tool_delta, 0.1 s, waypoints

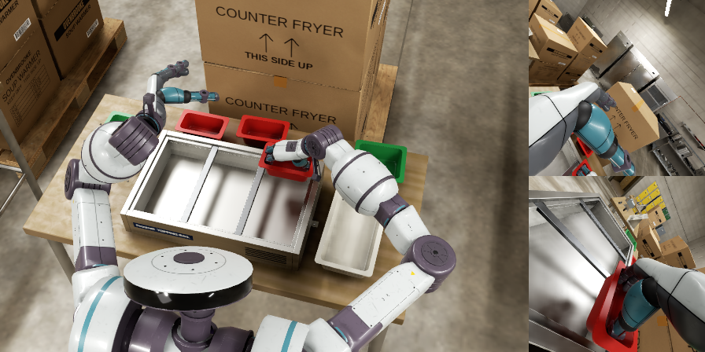R 60 1526 1254, 11 93 36, -95 0 31, 92, tips 15 9 155, 31 125 153, 6 117 158. L -180 1027 1104, 81 20 54, 57 -8 -82, 119, tips 21 13 152, 30 -130 154, 6 -130 154. Base. Camera 1678, -1 78 62, 100 2 0

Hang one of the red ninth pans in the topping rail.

R513505528500500500527t499466491i501515495m499516497 L501500499500500500500 B500500500
